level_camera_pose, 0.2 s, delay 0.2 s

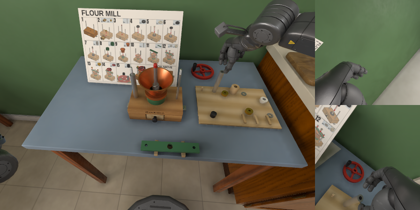R 248 345 455, 0 100 0, 7 0 100, 34, tips 15 22 124, 24 71 125, 7 71 125, -10 40 66, -21 39 59. L -424 170 203, 0 -100 0, 20 0 -98, 96, tips 15 11 123, 21 -104 125, 4 -105 125, -12 -105 122, -28 -103 103. Base. Head 4 45. Camera 1292, -1 79 62, 100 1 0
R562586364500600500507500600034t500500500i500500500m500500500r500500500l500500500 L394542301500400500520500402096t500500500i500500500m500500500r500500500l500500500 B500500500 E500500

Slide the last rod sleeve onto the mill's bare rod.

R562588364500600500507500600029t500503500i500499500m500498500 Lm500499500l500500501
